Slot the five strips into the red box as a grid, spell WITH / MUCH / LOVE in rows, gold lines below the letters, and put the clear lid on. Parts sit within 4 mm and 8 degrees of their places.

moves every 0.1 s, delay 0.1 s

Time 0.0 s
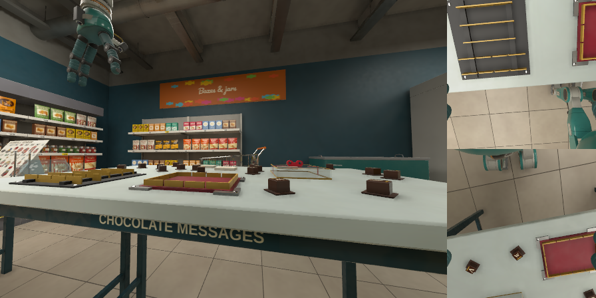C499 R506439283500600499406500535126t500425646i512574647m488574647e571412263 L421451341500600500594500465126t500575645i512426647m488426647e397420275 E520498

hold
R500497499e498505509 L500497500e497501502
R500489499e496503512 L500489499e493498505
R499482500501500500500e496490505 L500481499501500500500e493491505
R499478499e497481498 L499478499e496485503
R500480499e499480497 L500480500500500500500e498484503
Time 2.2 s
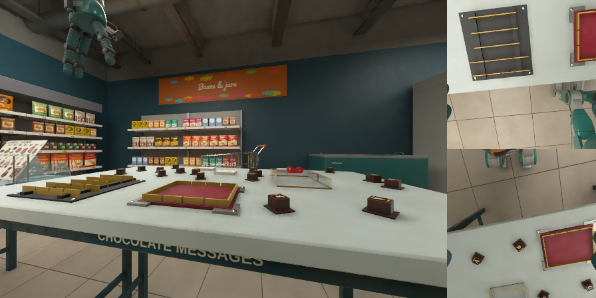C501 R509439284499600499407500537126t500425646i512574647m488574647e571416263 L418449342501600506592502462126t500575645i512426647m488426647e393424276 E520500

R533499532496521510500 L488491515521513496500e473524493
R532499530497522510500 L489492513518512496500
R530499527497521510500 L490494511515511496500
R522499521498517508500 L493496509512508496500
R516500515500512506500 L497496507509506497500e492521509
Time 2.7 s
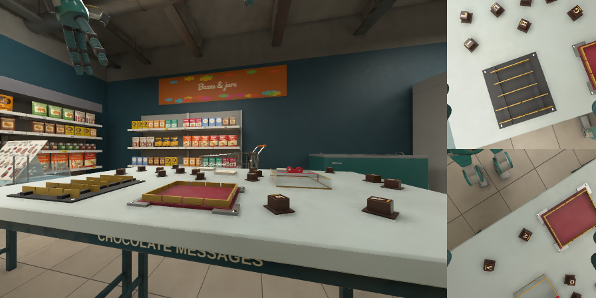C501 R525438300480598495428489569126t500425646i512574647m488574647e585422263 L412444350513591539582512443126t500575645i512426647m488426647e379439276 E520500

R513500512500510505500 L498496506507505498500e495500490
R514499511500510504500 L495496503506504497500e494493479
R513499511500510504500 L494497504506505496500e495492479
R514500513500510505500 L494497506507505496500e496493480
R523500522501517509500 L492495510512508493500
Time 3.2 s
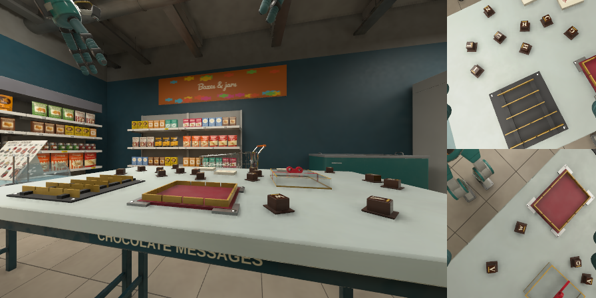C501 R533438308470596500446483582126t500425646i512574647m488574647e591425262 L410442354523584549576516437126t500575645i512426647m488426647e376442273 E520500

R535499533502526513500 L488492514517513490500
R542499538504531515500e528511486 L486490515515512490500
R542499538505531515500e527510484 L487491515510507492500
R541499536506528513500 L493495510505503496500
R537499533506523510500 L498498504502501499500
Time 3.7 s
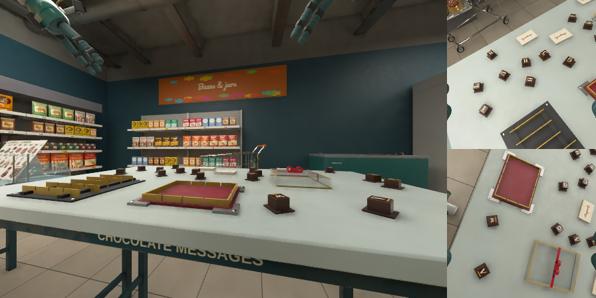C501 R551437325454586523494472596126t500425646i512574647m488574647e603430256 L404437361544566561568521429126t500575645i512426647m488426647e373443266 E520500

R528499526504515506500
R519499519502507503500
R510500511 L499501500
hold
hold
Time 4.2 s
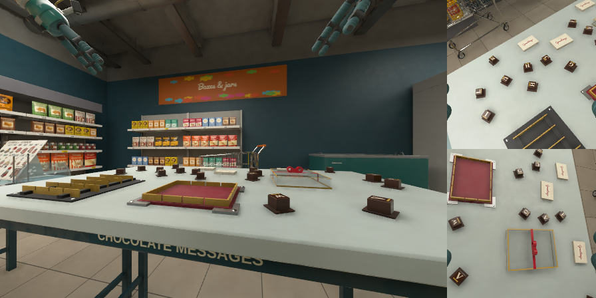C501 R565437338453579539521467592126t500425646i512574647m488574647e606433256 L404436362545564562567521429126t500575645i512426647m488426647e373444266 E520500

hold
hold
L500510498499501500500t500497500i500503500m500503500
L501521495498502501500t500489500i500511500m500511500
L502534492495507505500t500488500i500512500m500512500
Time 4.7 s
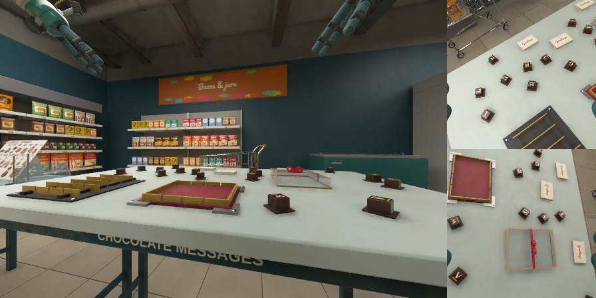C501 R565437338453579539520467592126t500425646i512574647m488574647e606433256 L404438362545565561567521429126t500575646i512427647m488427647e373444265 E520500

L503545491491514510500t500489500i500511500m500511500
L504555490487520515500t500492500i500511500m500511500
L504561489484524518500t500494500i500511500m500511500
L504564488485525521500t500495500i500511500m500511500
L505564487487525522500t500494500i500511500m500511500
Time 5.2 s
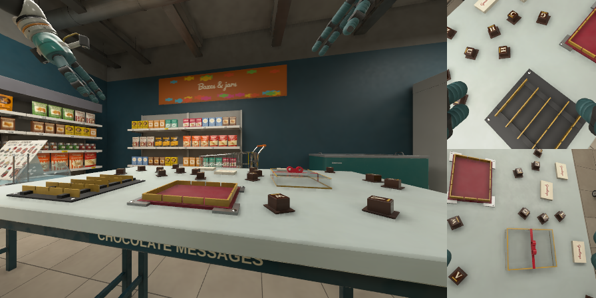C501 R565437338453579539520467592126t500425646i512574647m488574647e606433256 L405465356543583534539517410097t500559646i512444647m488444647e373445267 E520500

L505563487489525523500t500493500i500511500m500511500
L505563487491524524500t500492500i500511500m500511500
L505560488493522522500t500492500i500511500m500511500
L505554489495519518500t500491500i500512500m500512500
L503542492498512512500t500491500i500512500m500512500
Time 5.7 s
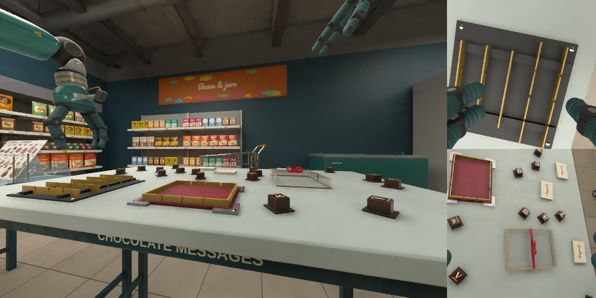C501 R565437338453579539520467592126t500425646i512574647m488574647e606433256 L407500348511599503489504401072t500549646i512460647m488460647e375447276 E520500

L502530495499505506500t500491500i500512500m500512500
L501517498t500490500i500513500m500513500
L500509500t500489500i500513500m500513500
L500504500t500488500i500506500m500506500
Lt500487499i500505499m500505499
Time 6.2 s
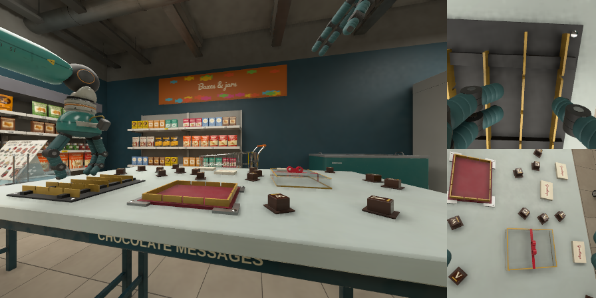C501 R565437338453579539520467592126t500425646i512574647m488574647e606433256 L408515346500600500478499402041t500535646i512478647m488478647e376449279 E520500

L500500500t500487499
Lt500496499i500505499m500505499
Lt500491496i500510497m500510497
Lt500498500i500499500m500499500
Lt500491498i500504499m500504499
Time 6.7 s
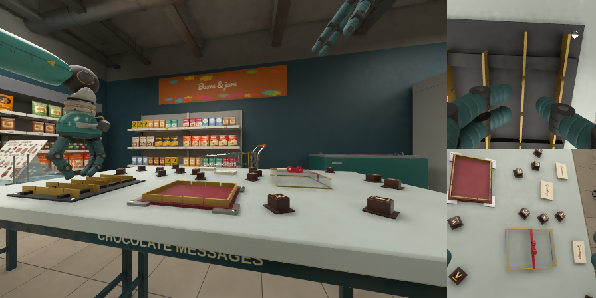C501 R565437338453579539520467592126t500425646i512574647m488574647e606433256 L408515346500600500478499402019t500521645i512485646m488485646e376449279 E520500

Lt500501502i500496502m500496502
L500501500t500499500i500501500m500501500
L498507500t500502502i500497501m500497501
L497514499500499500500t500498501i500500501m500500501
L498516500t500497500i500502500m500502500
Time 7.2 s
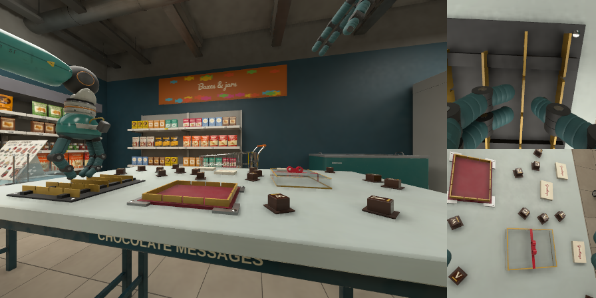C501 R565437338453579539520467592126t500425646i512574647m488574647e606433256 L407517346500600499478499402015t500518645i512486646m488486646e376449279 E520500

L499515500t500498500i500502500m500502500
L499510500t500495500i500505500m500505500
L500503500
Lt500496500i500504500m500504500
Lt500495500i500505500m500505500
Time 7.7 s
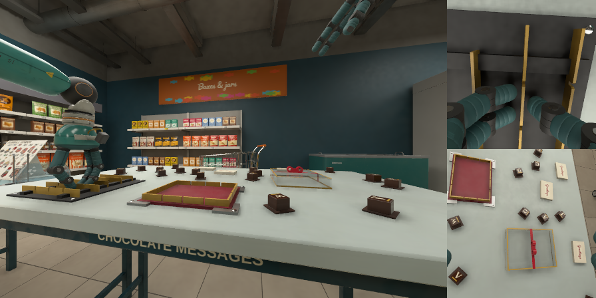C501 R565437338453579539520467592126t500425646i512574647m488574647e606433256 L407523345500600500479499402007t500513645i512488647m488488647e376449280 E520500

L500500500t500495500i500505500m500505500
Li500505500m500505500
Lt500497499i500503499m500503499
Lt500488493i500510495m500510495
L500499500t500479487i500516491m500516491
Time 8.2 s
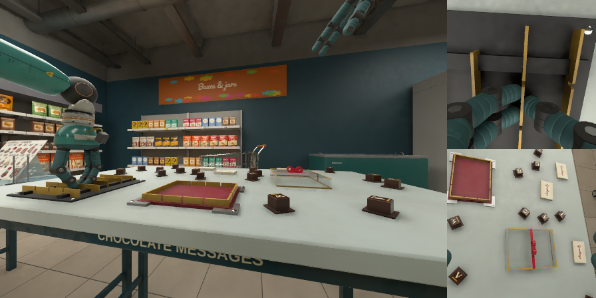C501 R565437338453579539520467592126t500425646i512574647m488574647e606433256 L407523345500600500479500402000t500509646i512493647m488493647e376449280 E520500

L500491500t500477486i500518490m500518490
L501481500t500477487
L507475500i500518491m500518491
L515474499501499500500
L526480499
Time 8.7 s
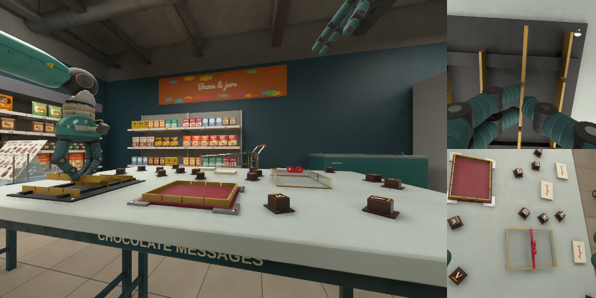C501 R565437338453579539520467592126t500425646i512574647m488574647e606433256 L408516345500600500479500402000t500507644i512494646m488494646e376448279 E520500

L537487499
L546494499501500500500
L551498498
L553499498501500499500e515515531
L553499498501500499500e519512532
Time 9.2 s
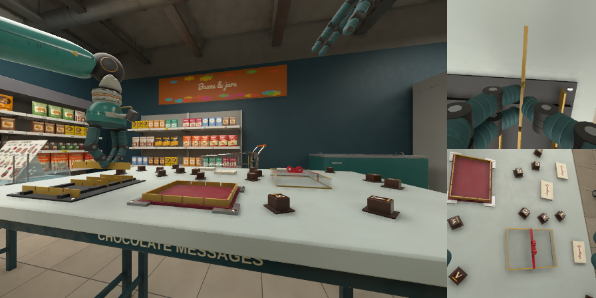C501 R565437338453579539520467592126t500425646i512574647m488574647e606433256 L429509345500600502480501402000t500507644i512494646m488494646e379454289 E520500

L553499498502500500500e523514534
L553501498e528514535
L553501498501500499500e531515534
L553499498502500499500e535512532
L553500498
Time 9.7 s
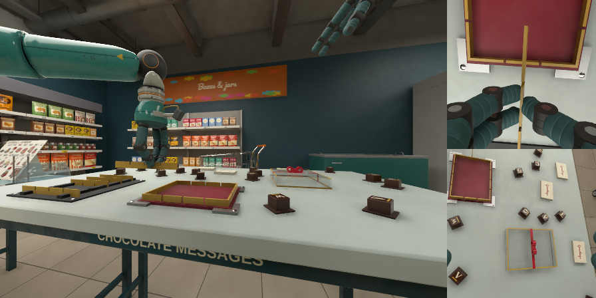C501 R565437338453579539520467592126t500425646i512574647m488574647e606434256 L458509344501600504480504402000t500507644i512494646m488494646e393462307 E520500

L552501498501500500500
R500499500 L549505498501500499500
L543509498501500499500
L529515499
L516518499501500500500
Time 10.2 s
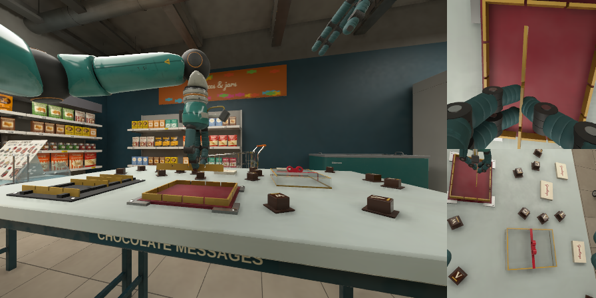C501 R565437338453579539520467592126t500425646i512574647m488574647e606433256 L485511343501600505480505402000t500507644i512494646m488494646e414467322 E520500

L506515500
L501508500
L500504500
hold
hold
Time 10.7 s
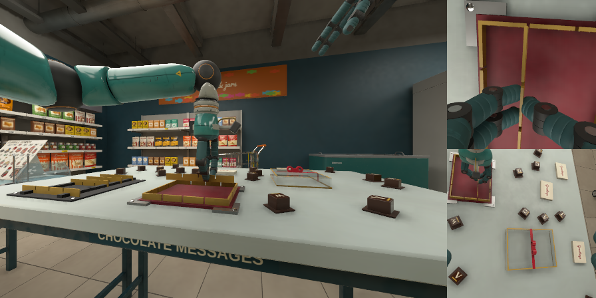C501 R565437338453579539520467592126t500425646i512574647m488574647e606433256 L490517342501600506480506402000t500507644i512494646m488494646e417470323 E520500

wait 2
L500503500500501499500
L501505501
L501506501
L500506500
hold
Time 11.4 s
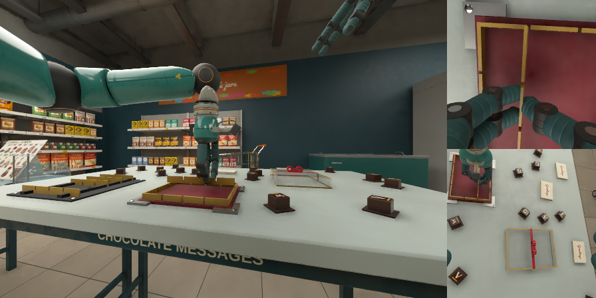C501 R565437338453579539520467592126t500425646i512574647m488574647e606433256 L490519343502600506479506402000t500507644i512494646m488494646e417471323 E520500

L499501498
L499501497
L500501497
hold
L500501499t500479488i500519490m500519490
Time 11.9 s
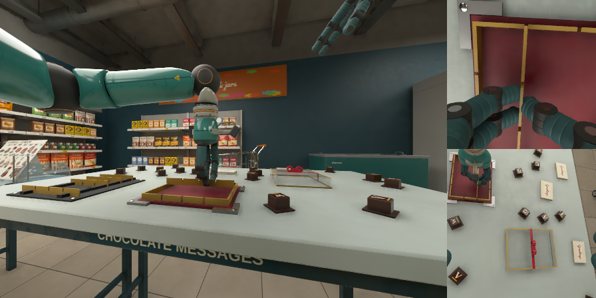C501 R565437338453579539520467592126t500425646i512574647m488574647e606433256 L490520342502600506480506402000t500507644i512494646m488493646e417471323 E520500

L500501501500500500500
L500501502
L500501502
L500501500
L500501500
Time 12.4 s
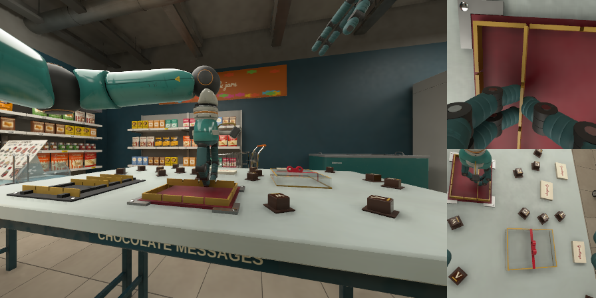C501 R565437338453579539520467592126t500425646i512574647m488574647e606433256 L490520342502600506480507402000t500507644i512494646m488494646e417472323 E520500

hold
hold
hold
L500502500
L500504500
L501504500
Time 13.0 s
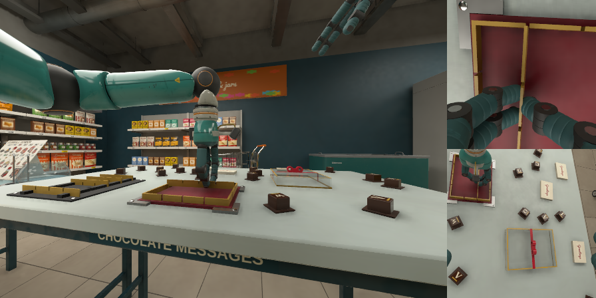C501 R565437338453579539520467592126t500425646i512574647m488574647e606433256 L490521342502600506480507402000t500507644i512494646m488494646e417472323 E520500

L501503500
L500503500
hold
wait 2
Lt500489495i500510496m500510496
Lt500500499i500501500m500501500
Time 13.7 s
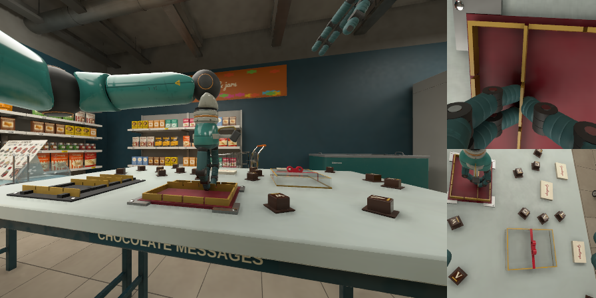C501 R565437338453579539520467592126t500425646i512574647m488574647e606433256 L490523342502600506480507402000t500507644i512494646m488494646e417473323 E520500

Lt500501500i500499500m500499500
L500500500t500502500i500497500m500497500
Lt500503500i500496500m500496500
L500498500t500506500i500493500m500493500
L499491500t500506500
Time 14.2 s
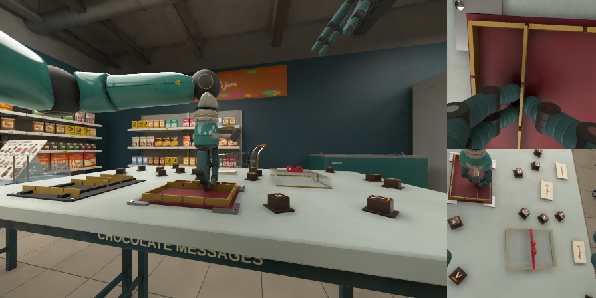C501 R565437338453579539520467592126t500425646i512574647m488574647e606433256 L490522342502600506480507402002t500510645i512491647m488491647e417473323 E520500

L498482500i500496500m500496500
L491477499t500504501i500496500m500496500
L481477498
L469483497499500500500e474486487
L459490497t500501500e463487480
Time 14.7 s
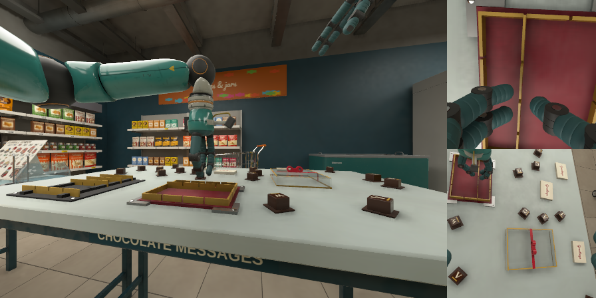C501 R565437338453579539520467592126t500425646i512574647m488574647e606433256 L486513342502600506480507402016t500517645i512484647m488484647e413468321 E520500

L452496497499500500500e460489475
L449500496498501501500e458489470
L448500495498501501500
L448500496498500501500
L448500496
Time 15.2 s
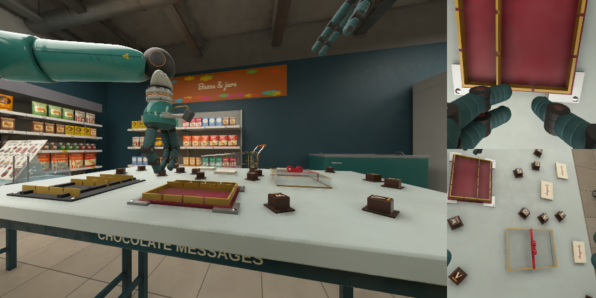C501 R565437339453579539520467592126t500425646i512574647m488574647e606433256 L460511340502600505479505402018t500518645i512483647m488483647e392461307 E520500

L449501496498500500500
L449500496498500500500
L448500496498500501500
L448500495
L449500495499500501500
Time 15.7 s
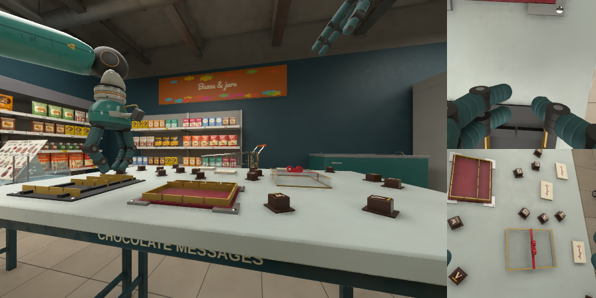C501 R565437338453579539520467592126t500425646i512574647m488574647e606433256 L431511337501600502479502402018t500518645i512483647m488483647e377451285 E520500

L451501496498500500500
L456504497
L467506498
L479508498
L490508499500500501500
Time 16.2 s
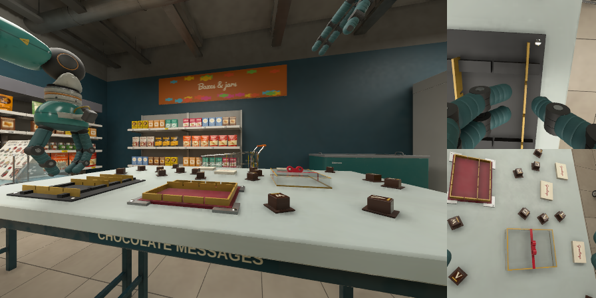C501 R565437338453579539520467592126t500425646i512574647m488574647e606433256 L407512335501600500479500402018t500518645i512483647m488483647e374443269 E520500

L497506500
L500504500
hold
L500501500
hold
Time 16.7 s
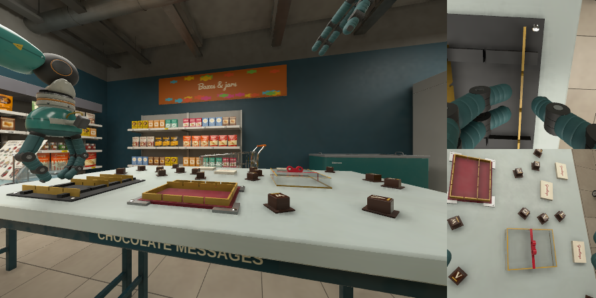C501 R565437338453579539520467592126t500425646i512574647m488574647e606433256 L404515335500600500479500402018t500518645i512483647m488483647e374443268 E520500

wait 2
L501507500
L501514500e498505503
L501516500500499500500t500495499i500504499m500504499
L501514500t500497500i500503500m500503500
L500510499t500495500i500505500m500505500
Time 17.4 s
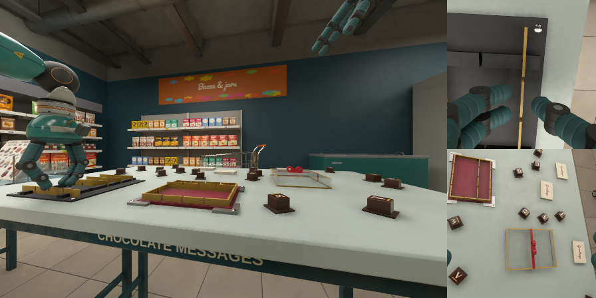C501 R565437338453579539520467592126t500425646i512574647m488574647e606433256 L405520335500600500479500402017t500517645i512483647m488483647e374444269 E520500

Lt500496500i500504500m500504500
Lt500496500i500505500m500505500
Lt500495500i500505500m500505500
Lt500496500i500505500m500505500
Lt500496500i500505500m500505500
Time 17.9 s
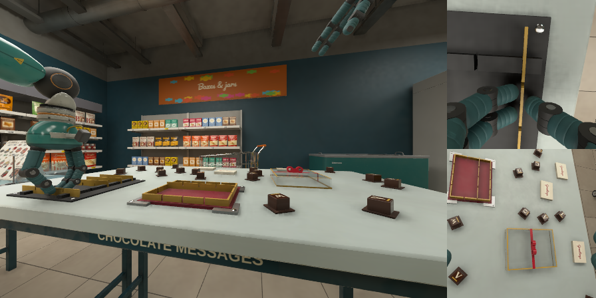C501 R565437338453579539520467592126t500425646i512574647m488574647e606433256 L405522335500600500479500402004t500511645i512490647m488490647e374445270 E520500

Lt500499500i500501500m500501500
Lt500490495i500507496m500507496
L500499500t500481490i500514493m500514493
L500491500t500476485i500518490m500518490
L501481500t500478487i500517491
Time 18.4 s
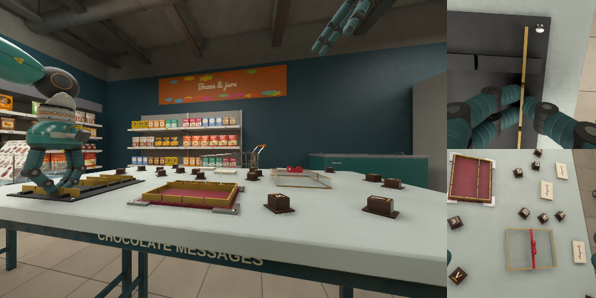C501 R565437338453579539520467592126t500425646i512574647m488574647e606433256 L405522335500600500479500402000t500508645i512493646m488493646e374444270 E520500

L507475500t500478487i500518491m500518491
L516474499
L528480499
L539488499501500500500
L547495498
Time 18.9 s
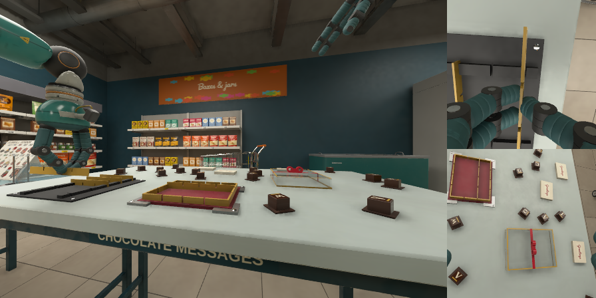C501 R565437338453579539520467592126t500425646i512574647m488574647e606433256 L412510335500600500479500402000t500506644i512493646m488493646e374444271 E520500

L551498498501500499500
L553499498502500499500
L554500498
L553500498501500499500
L553500498501500499500e526520543
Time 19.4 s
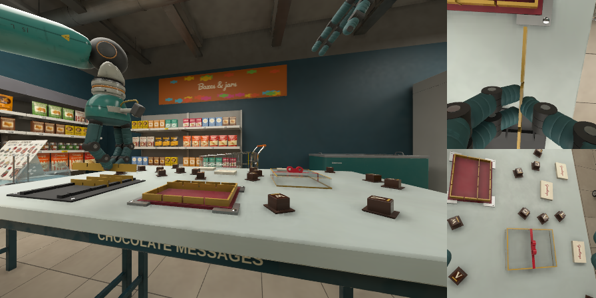C501 R565437338453579539520467592126t500425646i512574647m488574647e606433256 L440509334501600503479503402000t500506644i512493646m488493646e379453288 E520500

L553500498502500499500e531518542
L553500498e535516540
L553501497501500499500e540516538
L553501498502500499500e544513535
L549505498e544512529
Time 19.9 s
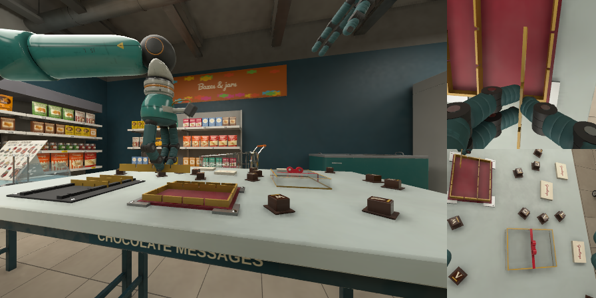C501 R565437338453579539520467592126t500425646i512574647m488574647e606434256 L469509332502600505479505402000t500506644i512493646m488493646e397464311 E520500

L542509498e538511522
L528515498e525510513
L515519499
L506515500
L501509500
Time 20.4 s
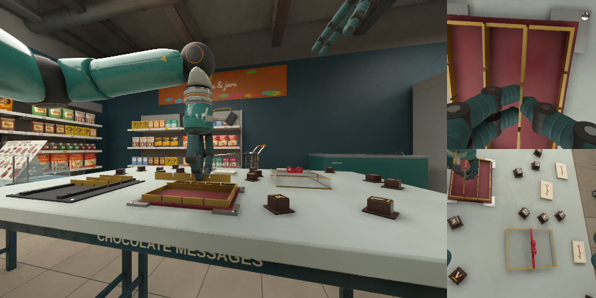C501 R565437338453579539520467592126t500425646i512574647m488574647e606434256 L488516331502600506480506402000t500506644i512493646m488493646e413470321 E520500

L500504500
hold
hold
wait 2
L500502500501500501500
L500504500
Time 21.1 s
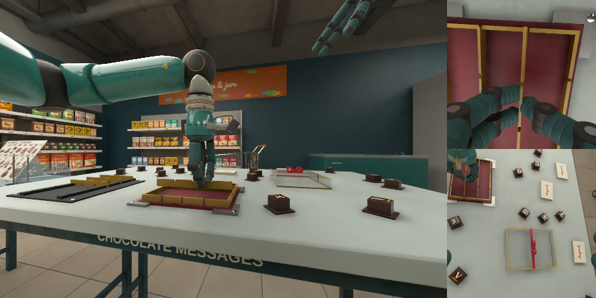C501 R565437338453579539520467592126t500425646i512574647m488574647e606434256 L488518331503600506480506402000t500506644i512493646m488493646e414471322 E520500

L500504500
L500504500
L500503500
L500502500
L500502499
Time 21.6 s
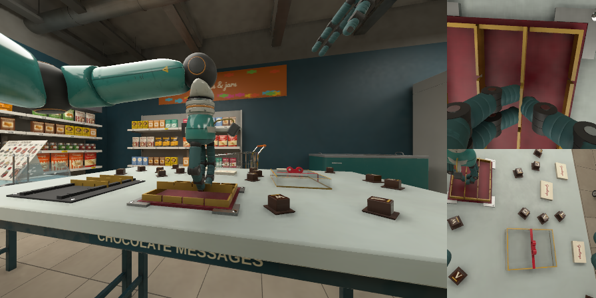C501 R565437338453579539520467592126t500425646i512574647m488574647e606434256 L488520332502600507480507402000t500506644i512493646m488493646e414472322 E520500

L499502498
L499502498
L500502497
hold
L500501499
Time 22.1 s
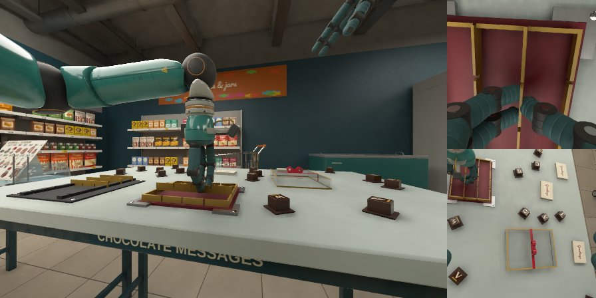C501 R565438338453579539520467592126t500425646i512574647m488574647e606434256 L488521331502600507480507402000t500506644i512493646m488493646e414472322 E520500

L500501501
L500500502
L500501502
hold
L500501500
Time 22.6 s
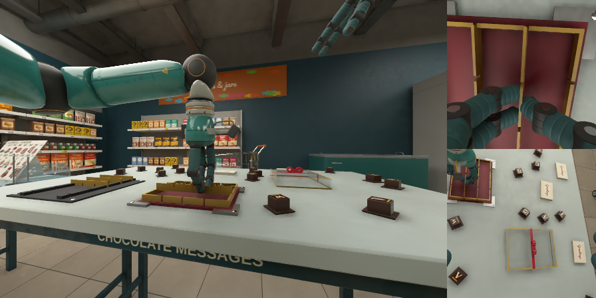C501 R565437338453579539520467592126t500425646i512574647m488574647e606434256 L488521331502600506479507402000t500506644i512493646m488493646e414472322 E520500

hold
hold
hold
L500502500
L500504500t500479488m500519490
L500504500
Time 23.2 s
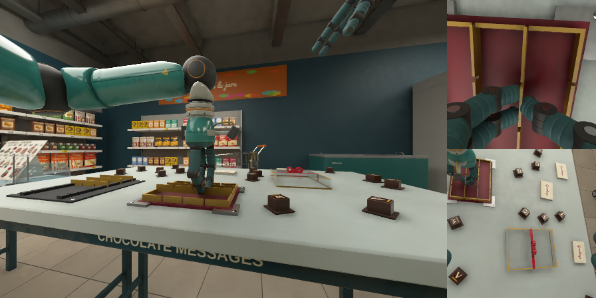C501 R565437338453579539520467592126t500425646i512574647m488574647e606434256 L488522331502600507480507402000t500506644i512493646m488493646e414472322 E520500

L500503500
L500503500
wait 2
Lt500484491i500514493m500514493
Lt500494498i500505498m500505498
Lt500501500i500499500m500499500
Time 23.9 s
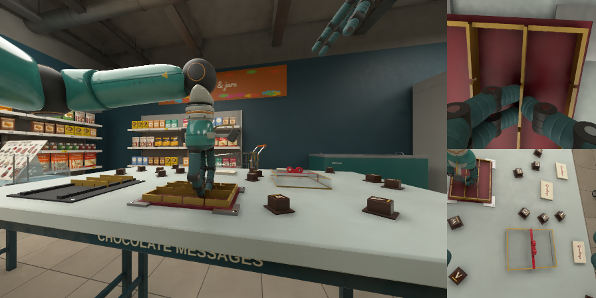C501 R565437338453579539520467592126t500425646i512574647m488574647e606434256 L488523331502600507480507402000t500507644i512493646m488493646e413473322 E520500

Lt500502500i500498500m500498500
Lt500503500i500497500m500497500
L500499500t500504500i500496500m500496500
L500491500t500506500i500495500m500495500
L498482501
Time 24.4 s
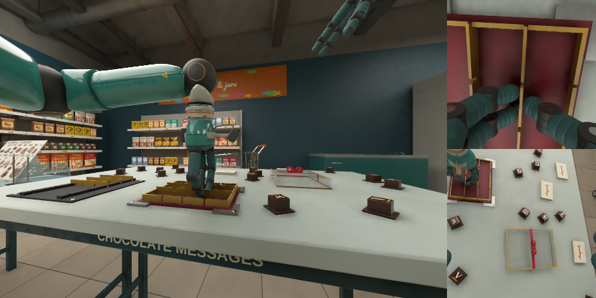C501 R565437338453579539520467592126t500425646i512574647m488574647e606434256 L488523331502600506479507402005t500511645i512489646m488489646e414473322 E520500

L492477503t500506500i500495500m500495500
L483477505499500500500t500504501
L472483508
L462489512499500501500
L456495513
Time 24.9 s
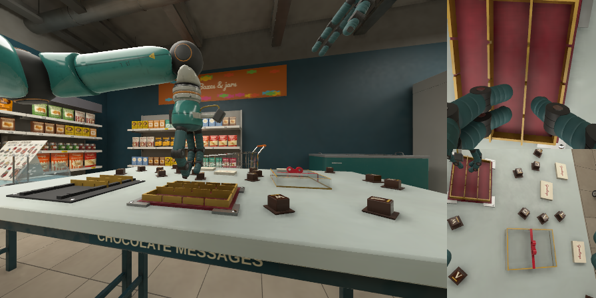C501 R565437338453579539520467592126t500425646i512574647m488574647e606434256 L479512334502600506479506402017t500518646i512484646m488484646e407468318 E520500

L452499514498500500500
L451501515
L451500515499500501500
L451500515499500501500
L451500515498501500500
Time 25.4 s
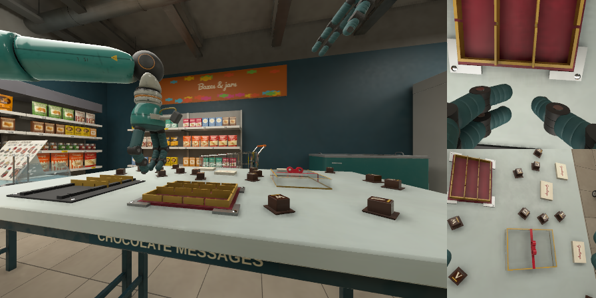C501 R565437338453579539520467592126t500425646i512574647m488574647e606434256 L452511342501600504479504402017t500518646i512484646m488483646e389463304 E520500

L451500515
L451500515499500501500
L452500514499500501500
L452501514498500501500
L454502514
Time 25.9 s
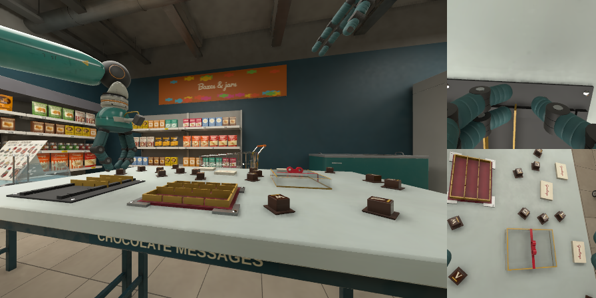C501 R565437338453579539520467592126t500425646i512574647m488574647e606434256 L425511350501600501478501402017t500518646i512484646m488483646e380456291 E520500

L458503513
L469506509
L480508506
L491508503
L498507501
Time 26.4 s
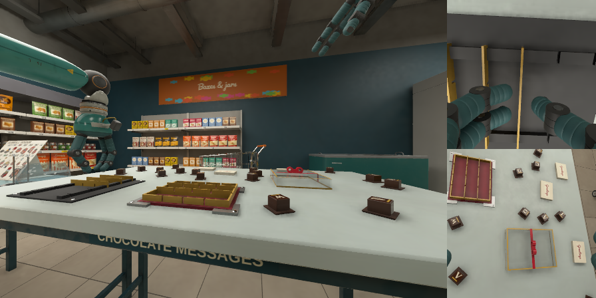C501 R565437338453579539520467592126t500425646i512574647m488574647e606434256 L408514356500600500479500402017t500518646i512484646m488483646e378454287 E520500

L500504500
hold
hold
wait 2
L496505501
L491509503t500498500i500502501m500502501
